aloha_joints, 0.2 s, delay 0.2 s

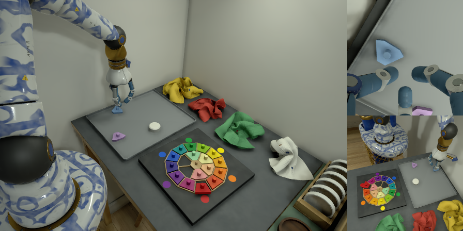R joints -51 34 -40 106 28 50 96, 484 153 74, 1 0 -100, -15 -99 0, 20, tips 0 -18 147, 15 9 147, -16 9 147. Torso joints 482. Base. Camera -47 -406 611, 67 40 -62, 55 -83 6
[-0.891, 0.592, -0.706, 1.848, 0.487, 0.875, 1.670, 0.14, 0.000, -0.018, 0.147, 0.015, 0.009, 0.147, -0.016, 0.009, 0.147, 0.482, 0.000, 0.000, 0.000]

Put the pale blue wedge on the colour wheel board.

[-0.944, 0.670, -0.717, 1.802, 0.568, 0.874, 1.867, 0.14, 0.000, -0.018, 0.147, 0.016, 0.009, 0.147, -0.015, 0.009, 0.147, 0.483, 0.000, 0.000, 0.000]
